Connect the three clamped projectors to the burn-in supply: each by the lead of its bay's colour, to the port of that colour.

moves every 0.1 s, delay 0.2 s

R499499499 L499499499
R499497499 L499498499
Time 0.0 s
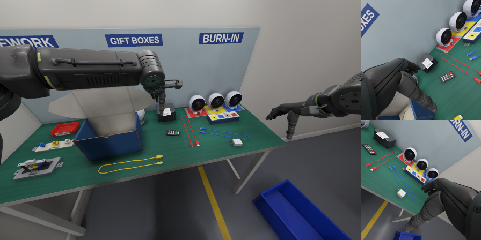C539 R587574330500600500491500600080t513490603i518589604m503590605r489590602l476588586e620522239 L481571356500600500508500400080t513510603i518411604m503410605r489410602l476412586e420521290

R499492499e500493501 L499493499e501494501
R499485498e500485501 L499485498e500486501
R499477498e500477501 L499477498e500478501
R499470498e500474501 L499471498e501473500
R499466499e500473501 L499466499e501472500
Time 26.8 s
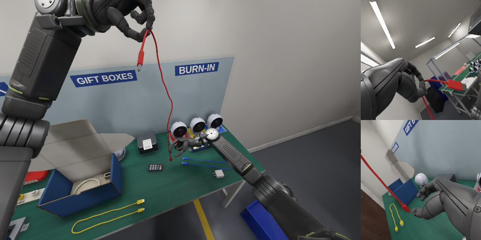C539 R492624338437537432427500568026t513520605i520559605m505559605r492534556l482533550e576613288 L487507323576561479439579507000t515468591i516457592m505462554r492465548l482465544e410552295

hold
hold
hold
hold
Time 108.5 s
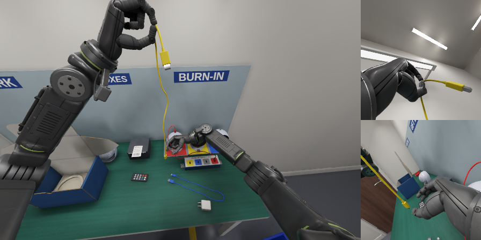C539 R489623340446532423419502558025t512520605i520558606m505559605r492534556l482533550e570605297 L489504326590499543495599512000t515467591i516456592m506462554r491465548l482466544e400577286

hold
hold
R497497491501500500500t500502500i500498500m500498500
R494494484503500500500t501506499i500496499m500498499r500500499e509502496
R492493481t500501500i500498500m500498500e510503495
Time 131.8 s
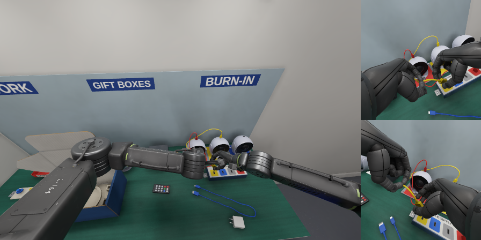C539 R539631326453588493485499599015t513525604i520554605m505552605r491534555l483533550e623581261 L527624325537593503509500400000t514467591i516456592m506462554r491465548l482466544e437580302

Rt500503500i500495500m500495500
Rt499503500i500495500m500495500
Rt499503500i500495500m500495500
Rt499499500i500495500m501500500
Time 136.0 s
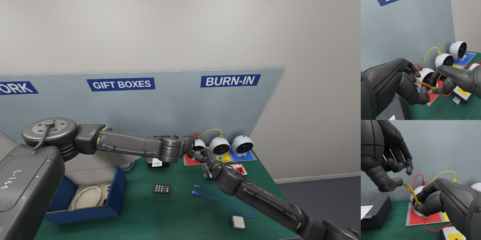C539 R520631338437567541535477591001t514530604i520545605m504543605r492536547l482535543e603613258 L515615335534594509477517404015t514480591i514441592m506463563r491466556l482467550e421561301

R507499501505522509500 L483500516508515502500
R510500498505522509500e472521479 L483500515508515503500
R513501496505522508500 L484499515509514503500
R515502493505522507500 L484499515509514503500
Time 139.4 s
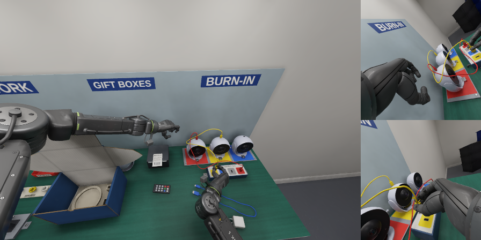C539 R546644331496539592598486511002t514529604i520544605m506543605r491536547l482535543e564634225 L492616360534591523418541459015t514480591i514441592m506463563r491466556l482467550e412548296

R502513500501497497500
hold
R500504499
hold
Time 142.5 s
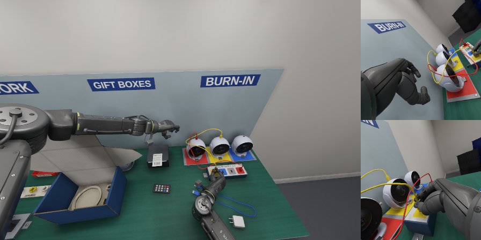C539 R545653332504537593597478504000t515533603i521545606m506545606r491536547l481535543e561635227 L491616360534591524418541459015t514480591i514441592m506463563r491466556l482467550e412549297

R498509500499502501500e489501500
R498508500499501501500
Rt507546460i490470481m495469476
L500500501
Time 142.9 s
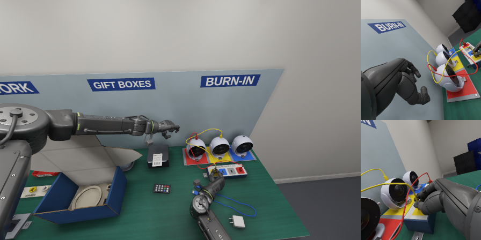C539 R545654332508537593597477501000t515534603i521545606m506545607r491536547l481535543e556635227 L491616360534591524418541459015t514480591i514441592m506463563r491466556l482467550e412549297

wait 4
R499508501
R499509501
hold
R499510501
hold
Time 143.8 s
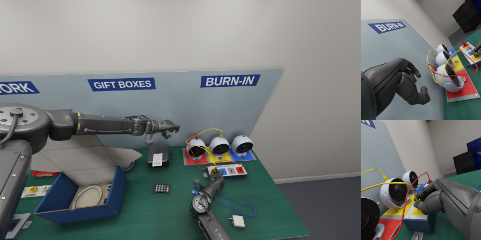C539 R545654332508537593597477500000t516534603i522546606m506546607r491536547l481535543e556635228 L492616361534591524418541459015t514480591i514441592m506463563r491466556l482467550e412549297

hold
R499506501t506544463i489470482m495470477
R500502500t504540471i490473485m496472481
R500499500t502534479i492477489m496476485l500501500
R500496500t501528485i493481491m497479488
R500496500t501525488i494483493m497481490
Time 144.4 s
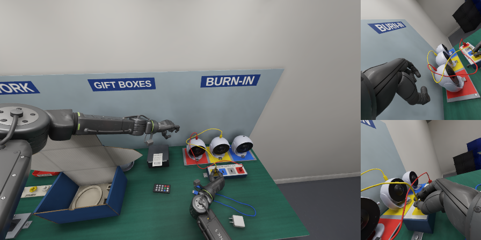C539 R545654332508537593597477500000t516534603i522546606m506546607r491536547l481535543e556635228 L492616361534591524418541459015t514480591i514441592m506463563r491466556l482467550e412549297

Rt501523490i495485494m498483491l501500500
Rt501522490i495486494m498484491
Rt501522491m498485492
Rt502521492i498487495
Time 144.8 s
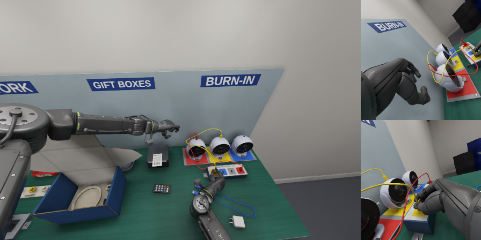C539 R545653331508538592598478501001t514531604i521545606m506545607r491536547l481536543e556635226 L491616360534591523418541459015t514480591i514441592m506463563r491466556l482467550e412548296

Rm499486492
Rt503520492
Rt502520492
Rt501517493i498490496m498489493r500500501l500499501
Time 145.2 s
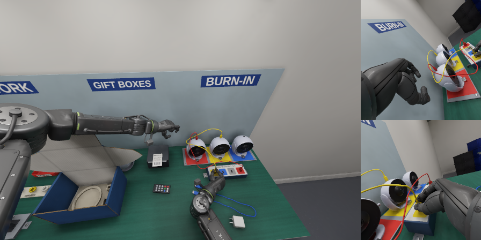C539 R545653331508538592598478501001t512531605i519545606m505545608r491536547l482535543e556635226 L492616360534591523418541459015t514480591i514441592m506463563r491466556l482467550e412548296

Rt501507497i500500498m499499496l501498502
Rt500494499i501511500m500510498r500498504l500499504
Rt500490500i501515500m501513498r500498507l500499504
Rt500488500i501514499m500513499l500499503
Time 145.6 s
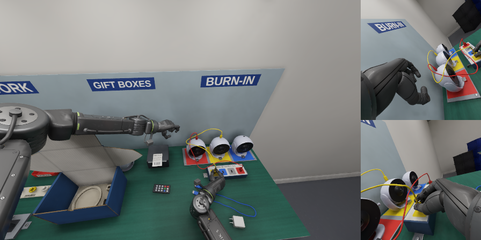C539 R545653331508538592598478501001t513530605i520545606m504545607r491536548l482534543e556635226 L492616360534591523418541459015t514480591i514441592m506463563r491466556l482467550e412548296

Rt500492500i499507499m500507500l500500502
Rt500497500r500500502
Ri499500500l501500501
Rl501500501
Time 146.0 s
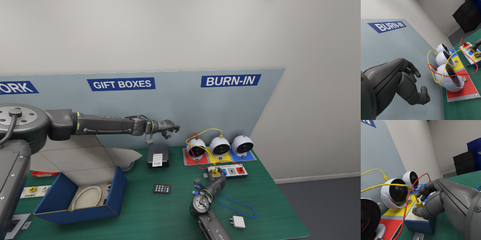C539 R545653331508538592598478501026t513520604i521559605m505559605r491534554l481533547e556635226 L492616360534591523418541459015t514480591i514441592m506463563r491466556l482467550e412548296

hold
Rl500500501
hold
R500498493
R499496484
R498490475
R497481470
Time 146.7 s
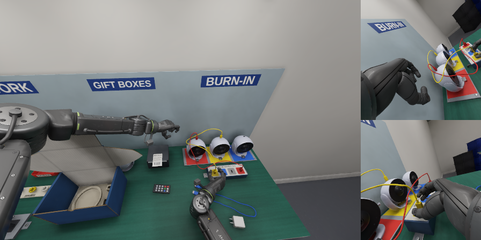C539 R545653331508538592598478501026t513520604i520559605m505559605r491534555l482533549e556635226 L492616360534591523418541459015t514480591i514441592m506463563r491466556l482467550e412548296

R497470468e492491466
R497460469e489489464
R498456472
R499457476
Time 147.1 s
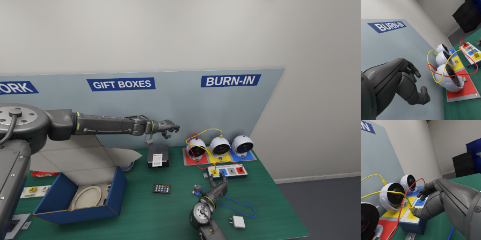C539 R544647322508538592598478501026t513520604i520559605m505559605r491534555l482533549e556633217 L492616360534591523418541459015t514480591i514441592m506463563r491466556l482467550e412548296

R500468483
R500481490
hold
hold
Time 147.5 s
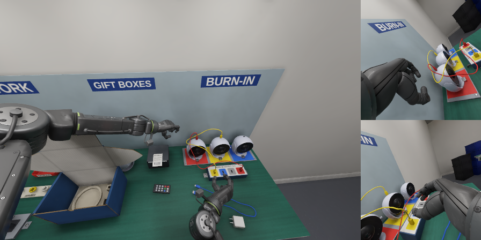C539 R544634314508539592598478501026t513520604i520559605m505559605r491534555l482533549e554630208 L492616360534591523418541459015t514480591i514441592m506463563r491466556l482467550e412549296

hold
hold
L501491499
L501481499
L501470498
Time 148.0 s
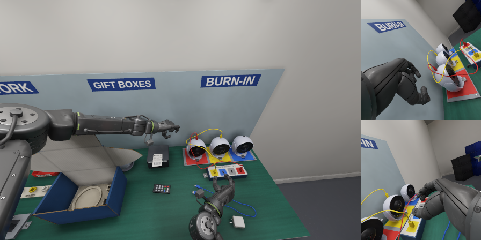C539 R544632313508538592598478501026t513520604i520559605m505559605r491534555l482533549e554630207 L492616360534591523418541459015t514480591i514441592m506463563r491466556l482467550e412549296

L501465498
L500467498
L500473499
L500483499
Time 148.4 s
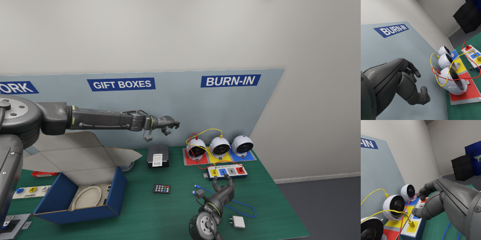C539 R544632313508538592598478501026t513520604i520559605m505559605r491534555l482533549e554630207 L492608360534591524419541459015t514480591i514441592m506463563r491466556l482467550e413542295

hold
hold
hold
hold
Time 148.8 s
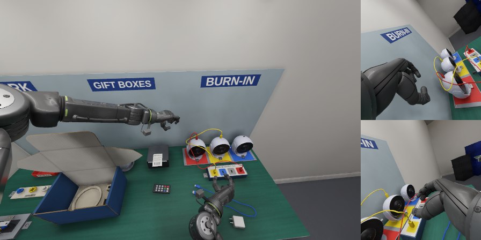C539 R544632313508538592598478501026t513520604i520559605m505559605r491534555l482533549e554630207 L492601360534591524418541459015t514480591i514441592m506463563r491466556l482467550e414535294

B497498500
B489491500
B477482500
B466474499
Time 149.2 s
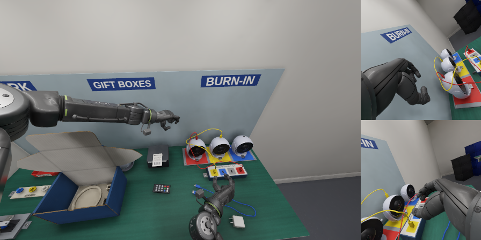C540 R544632312508538592598478501026t513520604i520559605m505559605r491534555l482533549e554630207 L492601360534591523419541459015t514480591i514441592m506463563r491466556l482467550e414535293

B459468499
B455465499
B455465499
B459468499
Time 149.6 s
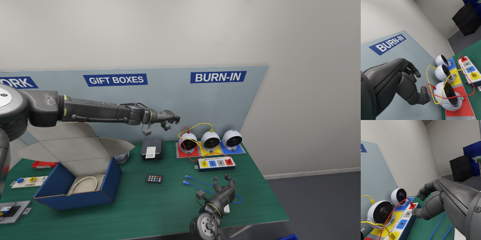C539 R544632312508538592598478501026t513520604i520559605m505559605r491534555l482533549e552629208 L492601359534591524418541459015t514480591i514441592m506463563r491466556l482467550e411535296

B467473500
B476481500
B487490500
hold
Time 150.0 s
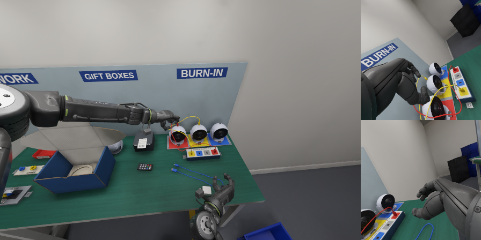C539 R543632313508538592598478501026t513520604i520559605m505559605r491534555l482533549e551630209 L491601361533591524418541459015t514480591i514441592m506463563r491466556l482467550e412536296

hold
hold
hold
hold
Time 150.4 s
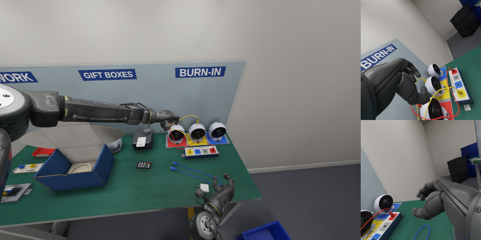C539 R544632313508538592598478501026t513520604i520559605m505559605r491534555l482533549e554630207 L492601360534591523419541459015t514480591i514441592m506463563r491466556l482467550e414535293

hold
hold
hold
hold
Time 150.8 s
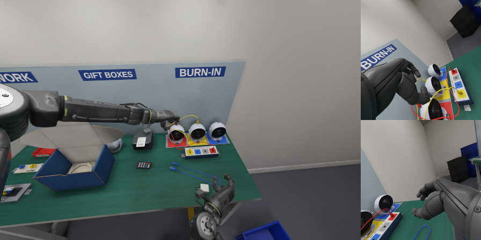C539 R544632313508538592598478501026t513520604i520559605m505559605r491534555l482533549e553630207 L491601360534591524418541459015t514480591i514441592m506463563r491466556l482467550e413535294

hold
hold
Rt500499500 L504509495498496502500t501496500i501504500
L508519491496491503500t501495500i501505500
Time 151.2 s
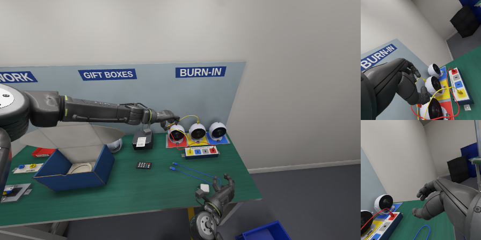C539 R544632313508538592598478501026t513520604i520559605m505559605r491534555l482533549e554630207 L492601360534591523418541459015t514480591i514441592m506463563r491466556l482467550e414535293

L513532486493487505500
L517539484491483506500
L518543482490482507500t500502499i500502499
L519545481490481508500t500499498i501504498m500500498r500500498l500499499
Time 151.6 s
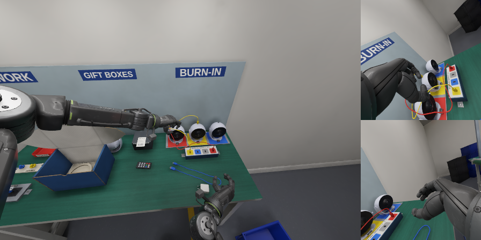C539 R544632313508538592598478501027t513519604i520559605m505559605r491534555l482533549e554630207 L494608357528594522422535448008t515476591i515446592m506463563r491466556l482467550e414538295

L518545480490481508500t500499500i499500500m499500500r500499500l500500501
L519545481490480508500t500499500i500502500m500500499l501500500
L518545481491480508500t500500501i499498501m500500501r500500501l500500501e530527514
L518546482491480507500t500499500e533530513
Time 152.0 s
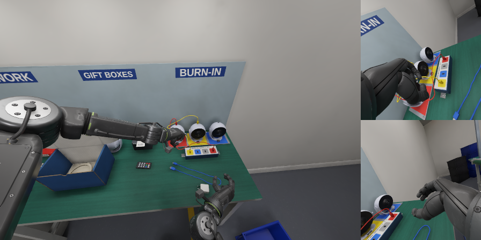C539 R544632313508538592598478501027t513519604i520559605m505559605r491534555l482533549e553630207 L500624351515598515433521428007t515475590i515448591m505463562r492466555l482467550e419546299

Re499500501 L518546483491481507500e530537510
L516546484491483506500e524545506
L512544486493487505500e516551501
L508542490495491504500e512553497
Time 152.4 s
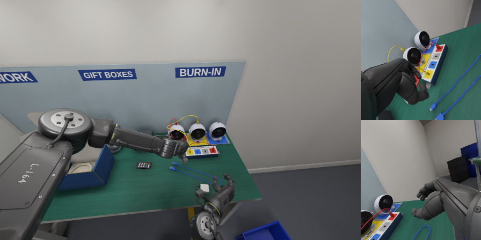C539 R544632313508538592598478501027t513519604i520559605m505559605r491534555l482533549e553630207 L506640345505600506451507413007t515475590i515447592m505463562r492466556l482467550e429556303

L504538494498494503500e509545495
L502533496
L501522498
L500511499
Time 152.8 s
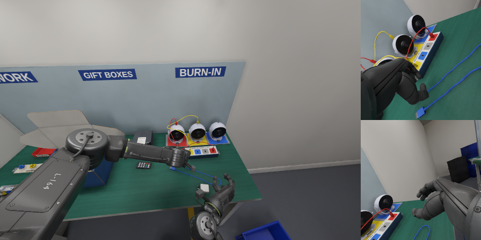C539 R544632313508538592598478501027t513519604i520559605m505559605r491534555l482533549e553630207 L508654342500600500460500408007t515474590i515447592m505463562r492466556l482467550e434573303

hold
hold
hold
L500509500
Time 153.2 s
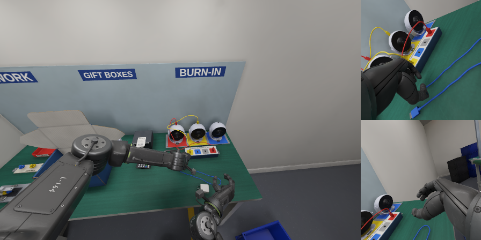C539 R544632313508538592598478501027t513519604i520559605m505559605r491534555l482533549e553630207 L508659342500600500461500408007t515474590i515447592m505463562r492466556l482467550e435578302

L500518502500501499500
L500522502
L501519502
L501517500500500500500
L500514499
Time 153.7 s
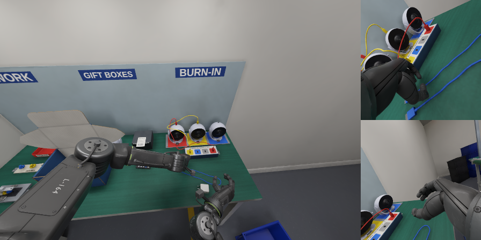C539 R544632313508538592598478501027t513519604i520559605m505559605r491534555l482533549e553630207 L508663343500600500460500408007t515474590i515447592m505463562r492466556l482467550e436582302

L499510499
hold
L500501499
hold
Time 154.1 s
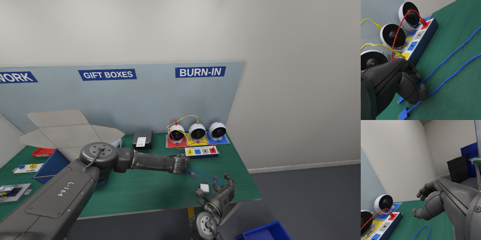C539 R544632313508538592598478501027t513519604i520559605m505559605r491534555l482533549e553630207 L508669343500600500460500408007t515474590i515447592m505463562r492466556l482467550e438585301

hold
L500500499
L500501499
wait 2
Lt500498500i500502500
Lt500496500i501504500
hold
Lt500497500i501504501
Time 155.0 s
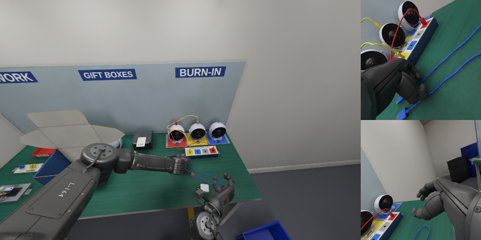C539 R544632313508538592598478501027t513519604i520559605m505559605r491534555l482533549e553630207 L509669343500600500460500408006t515474590i515447591m505463562r492466556l482467550e438586300

Lt500498500i500504501
Lt500498500i500504501
Lt500497500i500504500
Lt500497500i501504500
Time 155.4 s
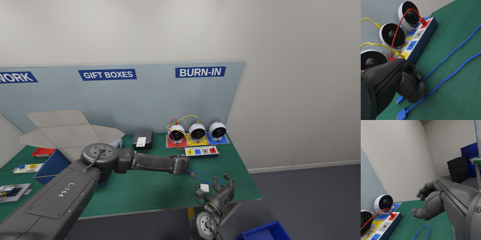C539 R544632313508538592598478501027t513519604i520559605m505559605r491534555l482533549e553630207 L509669343500600500460500408000t515470590i516452591m505463562r492466556l482467550e438586300

Lt500496500i501504500
Lt500496500i501504500
Lt500496500i500504499
Lt500498499i500502499
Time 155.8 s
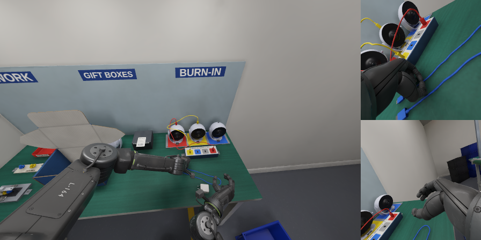C539 R544632313508538592598478501027t513519604i520559605m505559605r491534555l482533549e553630207 L509669343500600500460500408000t515467591i517456592m505463562r492466556l482467550e438586301

Lt500497498i500503498m500500499r500500499l501500499
Lt501495497i501505497m500500497r500500497l501500498
Lt500495497
Lm500500497l501500498
Lm500500497r500500498l500500498
Lr500500498
Lm500500497r500500498l500500498
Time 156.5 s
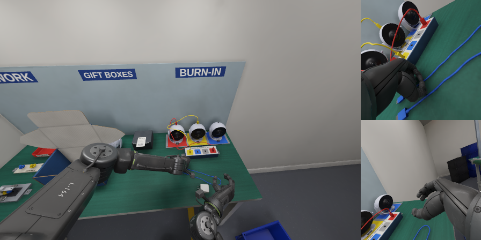C539 R544632313508538592598478501027t513519604i520559605m505559605r491534555l482533549e553630207 L509669343500600500460500408000t515467591i517456592m505463559r492466553l483467548e438586301

Lr500500498
Lm500500497r500500498l500499498
L500499499r500499498e502496502
L500494499m500499499
L500486499l500499499
L500475500r500499499
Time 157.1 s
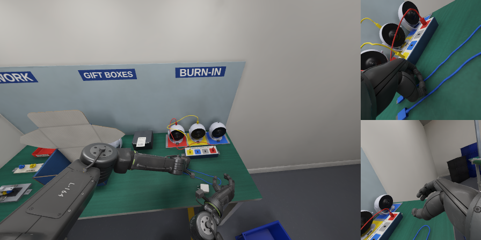C539 R544632313508538592598478501027t513519604i520559605m505559605r491534555l482533549e553630207 L509669343500600500460500408000t515467591i517456592m506463555r492466550l482466545e438586301

L500466500
L499461499500501499500
L498454498501502498500e486469505
L497445496502503497500e480464503
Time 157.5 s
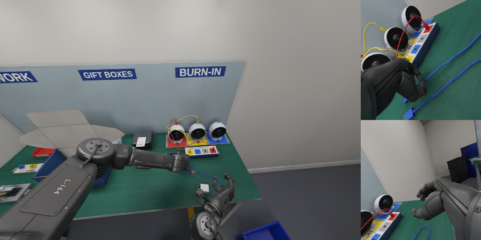C539 R544632313508538592598478501027t513519604i520559605m505559605r491534555l482533549e553630207 L509662343500600500460500408000t515467591i517456592m505462554r492465548l482465544e436581302

L496437495504504496500e477461501
L494433494504504495500e474460498
L493432494505505495500e474459496
L493430494504505495500
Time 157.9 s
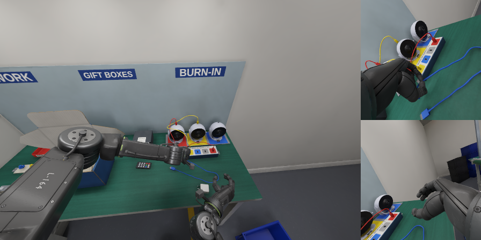C539 R544632313508538592598478501027t513519604i520559605m505559605r491534555l482533549e553630207 L508645343503600502458504409000t515467591i517456592m505462555r492465548l482465544e430570303

L494430494505505495500
L494430494505505494500e476462488
L494430494505506494500e475461485
L493430494505506494500e477462483
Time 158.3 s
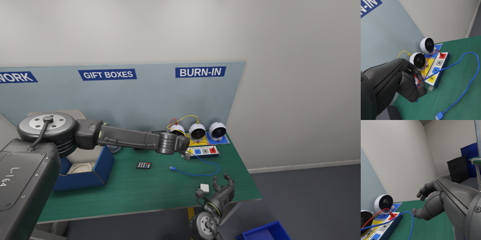C539 R544632313508538592598478501027t513519604i520559605m505559605r491534555l482533549e553630207 L506621341510599508453511412000t515467591i517456592m505462555r492465548l482465544e421556301

L493430493505506494500e478464481
L493431493505506494500e480467480
L493430493505506494500e480468478
L493431493505506493500e481471477
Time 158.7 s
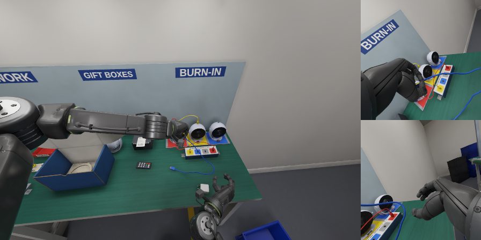C539 R544632313508538592598478501027t513519604i520559605m505559605r491534555l482533549e553630207 L504598339517598513449520416000t515467591i517456592m505462555r492465548l482465544e413543295

L492431492506506493500e481474476
L492431492507507493500e482477476
L491431492507507492500
L491431492507507492500
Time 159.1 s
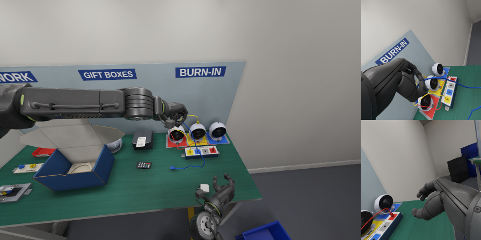C539 R544632313508538592598478501027t513519604i520559605m505559605r491534555l482533549e553630207 L502574338526595518445530422000t515467591i517456592m505462555r492465548l482465544e406532287

L491431491507508491500
L490432491508509491500e485492481
L489432490509509490500
L488432489510510489500
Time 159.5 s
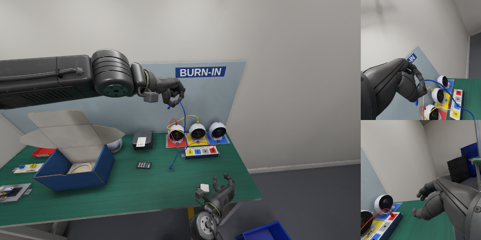C539 R544632313508538592598478501027t513519604i520559605m505559605r491534555l482533549e553630207 L499551335536590523442541429000t515467591i517456592m505462555r492465548l482465544e400527280

L486434488511511488500
L485438487512512486500
L484445487513513485500
L483453487513513485500
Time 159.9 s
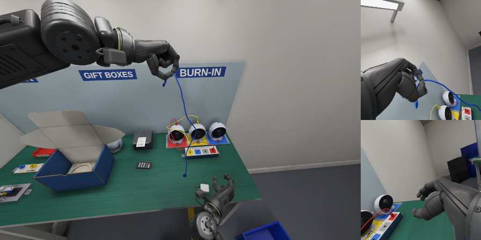C539 R544632313508538592598478501027t513519604i520559605m505559605r491534555l482533549e553630207 L495527332549582528440555442000t515467591i517456592m505462555r492465548l482465544e395527275

L484462488512512486500e490521500
L487470490510510488500e493518501
L492480492507508492500
L497489495
